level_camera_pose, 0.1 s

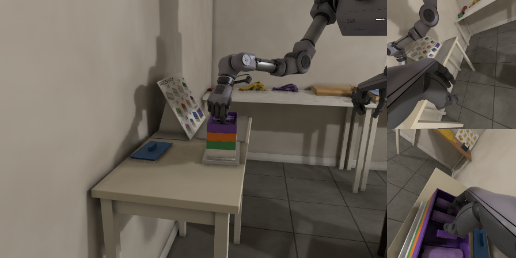R 112 307 1131, 1 99 10, -44 10 -89, 11, tips 15 28 124, 22 65 125, 5 43 69, -11 41 61, -27 38 56. L 577 234 980, -2 100 3, 52 4 -85, 26, tips 15 -26 124, 22 -68 125, 5 -68 125, -11 -40 66, -27 -37 60. Base. Camera 455, 0 29 96, 100 0 0
R528577533501599510456510411011t500500500i500500500m500500500r500500500l500500500 L644559495498600503552504415026t500500500i500500500m500500500r500500500l500500500 B500500500

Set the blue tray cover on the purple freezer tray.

R529569535501600510456509411012t500499500i500499500m500500504r500499503l500499503 L635561491498600503563504423026
